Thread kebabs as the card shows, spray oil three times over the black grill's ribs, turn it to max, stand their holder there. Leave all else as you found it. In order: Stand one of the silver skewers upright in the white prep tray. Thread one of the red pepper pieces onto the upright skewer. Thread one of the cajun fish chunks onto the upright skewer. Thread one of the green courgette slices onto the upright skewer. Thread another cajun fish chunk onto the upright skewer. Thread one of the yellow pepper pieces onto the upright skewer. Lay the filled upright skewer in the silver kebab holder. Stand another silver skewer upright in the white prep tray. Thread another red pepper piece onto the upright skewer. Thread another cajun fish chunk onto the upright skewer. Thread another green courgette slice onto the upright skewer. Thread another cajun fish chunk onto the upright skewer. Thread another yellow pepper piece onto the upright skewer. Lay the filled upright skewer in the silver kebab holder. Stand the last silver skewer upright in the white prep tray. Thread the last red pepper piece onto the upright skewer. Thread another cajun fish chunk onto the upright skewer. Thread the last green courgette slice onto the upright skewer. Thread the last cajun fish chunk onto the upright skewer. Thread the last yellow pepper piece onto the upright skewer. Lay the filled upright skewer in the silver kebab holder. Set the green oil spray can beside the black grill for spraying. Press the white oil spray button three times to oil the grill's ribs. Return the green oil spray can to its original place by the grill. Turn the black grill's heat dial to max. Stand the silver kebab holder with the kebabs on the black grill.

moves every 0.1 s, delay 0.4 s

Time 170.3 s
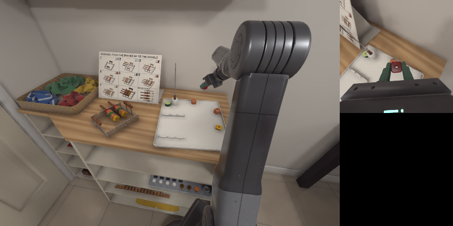C538 R547598437466574557586499552029e544519320 E540539

R471458502500485501500
R467462502501485500500
R464469503501487500500
R463483503500492501500
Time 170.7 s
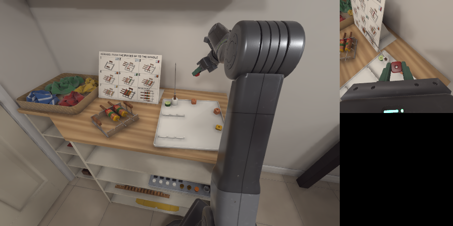C538 R534579438453575547570500571029e541519320 E540539

R466498503500497501500
R474504502
R483503501
R492501500
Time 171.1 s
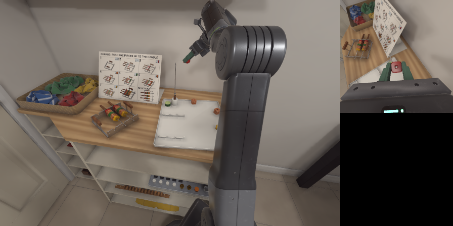C538 R519563440444575536553499585029e538522326 E540539

hold
hold
hold
hold
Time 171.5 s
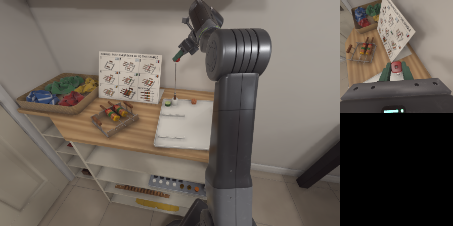C538 R508563441443574534551500586029e534523328 E540539

hold
R500501498
R500503498
R500505499
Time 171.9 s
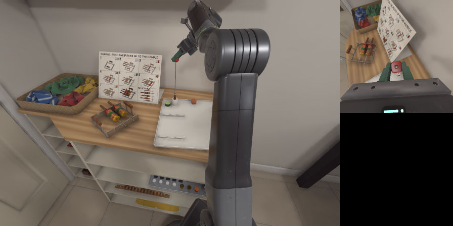C538 R507564442442574534551500586029e534523328 E540539

R500508499
R500513498
R500518498
R501527498
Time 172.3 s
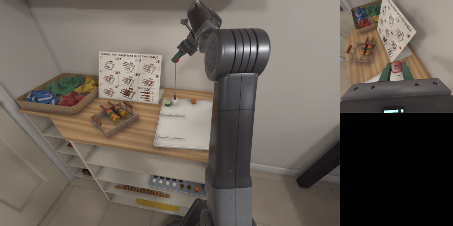C538 R507564442442574534551500586029e534523328 E540539

R501536499
R500542499
R500545498
R500545498
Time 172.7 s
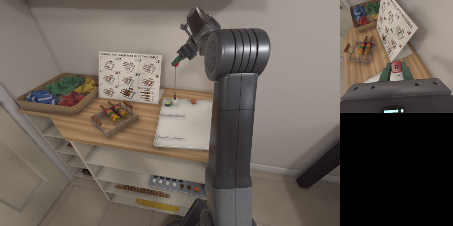C538 R507570442442574534551500586029e534523328 E540539

R501545499
R501541499
R500534498
R500525498
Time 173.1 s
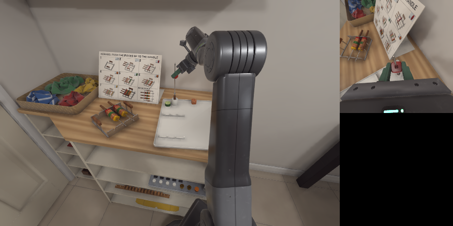C538 R507589442442574534551500586029e534524330 E540539

R500515498500500500516
R500507498
hold
hold
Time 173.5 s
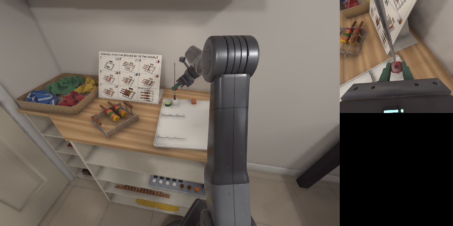C538 R507607442442574534551500586029e534528335 E540539

hold
hold
hold
hold
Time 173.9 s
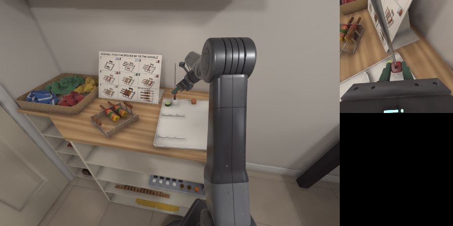C538 R507612441442574534551500586029e534529336 E540539

hold
hold
hold
R508497495500500500505
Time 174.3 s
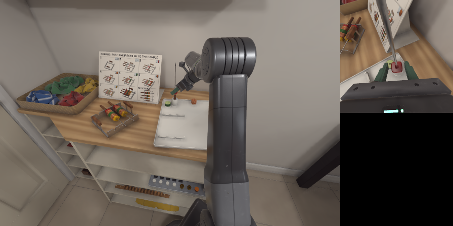C538 R507612441442574534551500586045e534529336 E540539

R517496490500501500500
R527497489500507500500
R535500491500514500500
R536505498500521500497
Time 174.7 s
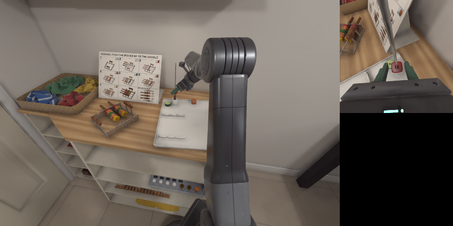C538 R507612441442574534551500586045e534529336 E540539

R534510505500527500500
R530512507500528500500
R529511507501527499500
R525509505500523499500
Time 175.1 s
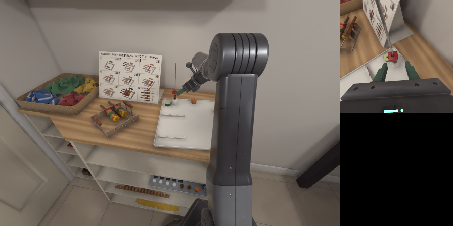C538 R518612438446574540560500580050e538525331 E540539

R519506503500519500500
R514504502501513500500
R509502501501508499500
R505501500500505499500
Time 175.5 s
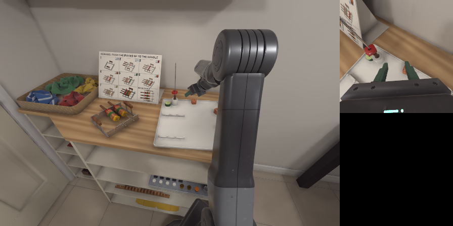C538 R532617441467574558587500549047e538523328 E540539

hold
hold
hold
hold
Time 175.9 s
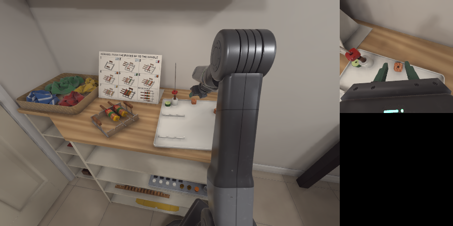C538 R539619442480574564595500530047e537523328 E540539

R500507502500499500500
R499515504
R500520504
R500520501
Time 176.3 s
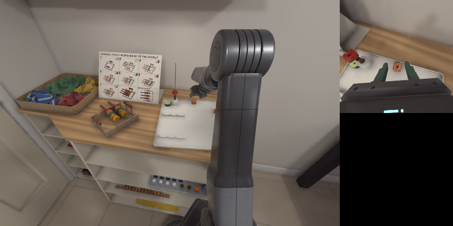C538 R539619443481574564596500529047e537523328 E540539

R500516499
R500511499
R500505499
hold
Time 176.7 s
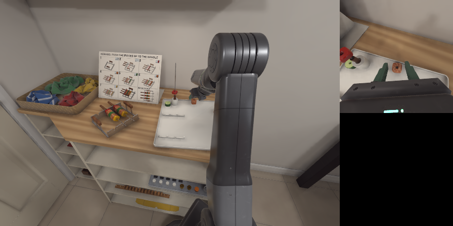C538 R539625444481574564596500529047e537526333 E540539

hold
R500499499500500500478
hold
hold
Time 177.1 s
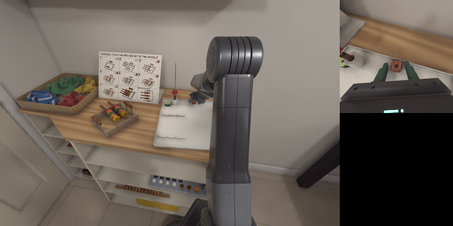C538 R539631445481574564596500529047e537528335 E540539

hold
hold
hold
R501499498500500500494
